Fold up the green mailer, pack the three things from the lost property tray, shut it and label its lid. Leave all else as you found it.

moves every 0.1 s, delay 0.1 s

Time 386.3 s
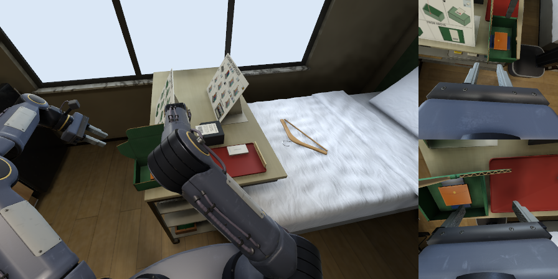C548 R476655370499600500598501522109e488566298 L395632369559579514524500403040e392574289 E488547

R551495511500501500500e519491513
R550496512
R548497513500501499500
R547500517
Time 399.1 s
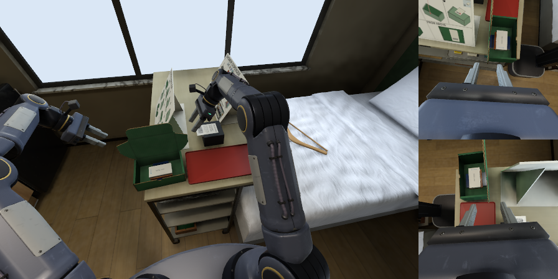C548 R480632390445583486476501597055e528563323 L395632369559579514524500403040e392574289 E488547

hold
R501499499500500500495
hold
R498503498501500499495 L504503500
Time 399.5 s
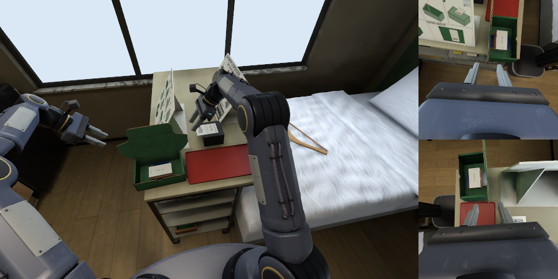C548 R480631390445582485476501597045e528563324 L395632369559579514524500403040e392574289 E488547

R489516495502500496500e485503498 L514516502501500497500
R482525493502500494500 L521526503501500496500
R483524494 L519524503501500497500
R488520495 L517517503
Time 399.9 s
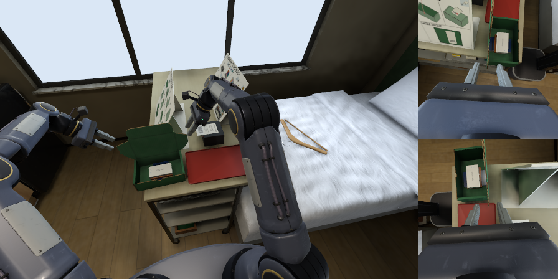C548 R474640388450586487476500597040e522565323 L402641370563576515524500403040e391576289 E488547

R490519496 L516516503
R492516497 L514514502
R496509498 L508508501
hold
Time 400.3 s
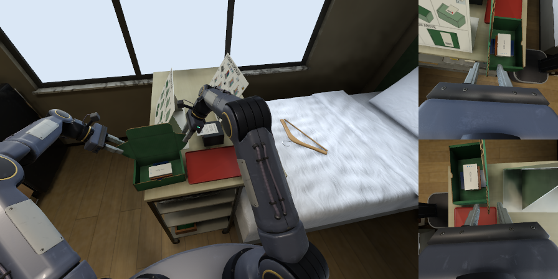C548 R470647387450586487476500597040e520567324 L407647371563576515523500403040e391577291 E488547

hold
R501499499500500500460 L500498498500500500460
R501499499
L501499499
hold
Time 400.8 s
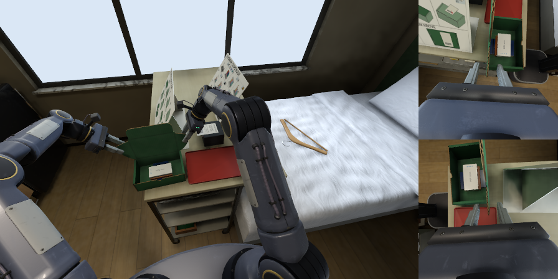C548 R470647387450586487476500597040e520567324 L407647371563576515524500403040e391577291 E488547

hold
hold
hold
hold
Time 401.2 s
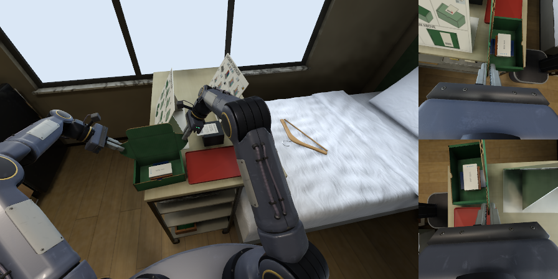C548 R470647387450586487476500597002e520567324 L407647371563576515524500403003e391577291 E488547

R501499498500503500500 L501499498500497501500
R501499495501510500500 L502499496501490501500
R502499493502516501500 L503499494502484501500
R502499491502518501500e498482482 L504499492502482501500
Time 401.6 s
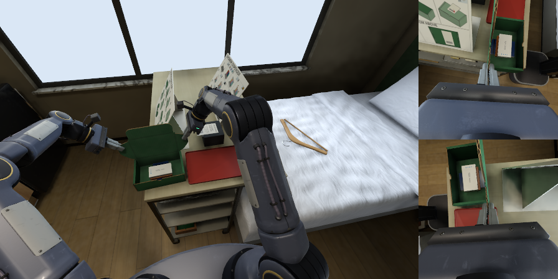C548 R470647386449586493486499599002e521562320 L407647370561576522533501406002e391571285 E488547

R501499491502518501500 L504500492502482500500
R501500491502518501500 L504500492502482500500
R501500491502518501500 L505500492503482500500
R500500491502518501500 L506500492503482500500
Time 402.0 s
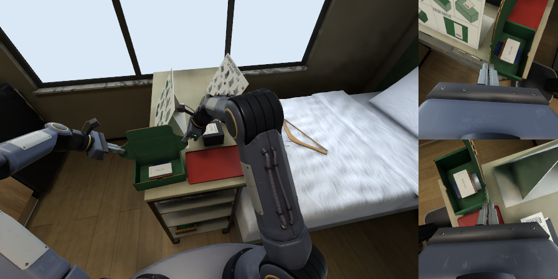C547 R471647383448585509511496599002e520556314 L408647368553575539555504417002e392564278 E488547

R500500491503518502500 L506500492504482500500
R500501491503518502500 L506500493504482500500
R499501491503518503500 L507500493504483499500
R498501491504518503500 L507501493505483499500
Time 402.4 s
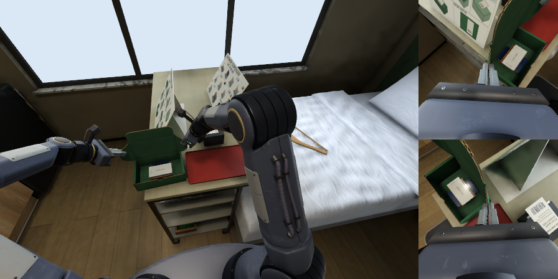C547 R470648379451582530541492591002e521549304 L410648364538572558579508439002e394557267 E488547

R498501491504517503500 L507501493506483499500
R498501491504516504500 L507502493506484499500
R498502491504517505500 L508503494506484498500
R498503491504517505500 L508504494506484497500
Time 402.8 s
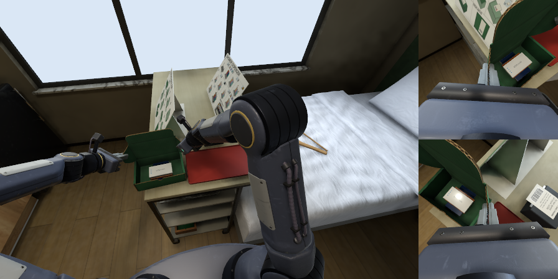C547 R469648376456577545562489578002e522547301 L412648362523567571591511460002e390557262 E488547

R498503491504517505500e522505517 L508504494506484497500
R497503492504516505500e511507515 L508503495506484497500
R497503493504516506500e500507511 L508504495506484497500
R497503493504516506500 L508504496507484496500
